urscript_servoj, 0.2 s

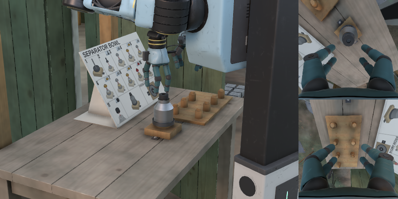R joints 94 50 -106 113 88 -77 38, 432 -178 179, 0 0 -100, 91 41 0, 60, tips 19 -38 131, 19 38 131, -19 38 131, -19 -38 131. L joints 99 26 -112 119 -93 70 -104, 349 47 163, 0 0 -100, -96 28 0, 60, tips 19 38 131, 19 -38 131, -19 -39 131, -19 37 131. Torso joints 805. Base. Camera -805 993 640, 74 -59 -33, -62 -78 0
servoj([1.6468, 0.8656, -1.8482, 1.9650, 1.5324, -1.3508, 0.6718]) # right
rq_move(118) # right
set_thumb([0.019, -0.038, 0.131]) # right
set_index([0.019, 0.038, 0.131]) # right
set_middle([-0.019, 0.038, 0.131]) # right
set_ring([-0.019, -0.038, 0.131]) # right
servoj([1.7193, 0.4622, -1.9601, 2.0839, -1.6150, 1.2241, -1.8193]) # left
rq_move(118) # left
set_thumb([0.019, 0.038, 0.131]) # left
set_index([0.019, -0.038, 0.131]) # left
set_middle([-0.019, -0.039, 0.131]) # left
set_ring([-0.019, 0.037, 0.131]) # left
set_torso([0.805])
set_base([0.000, 0.000, 0.0000])

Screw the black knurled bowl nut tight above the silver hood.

rq_move(116) # right
set_thumb([0.019, -0.039, 0.131]) # right
set_index([0.019, 0.039, 0.131]) # right
servoj([1.7791, 0.6789, -1.9787, 2.1433, -1.5821, 1.2555, -1.9892]) # left
rq_move(116) # left
set_ring([-0.019, 0.038, 0.131]) # left
set_base([0.000, 0.000, 0.0001])
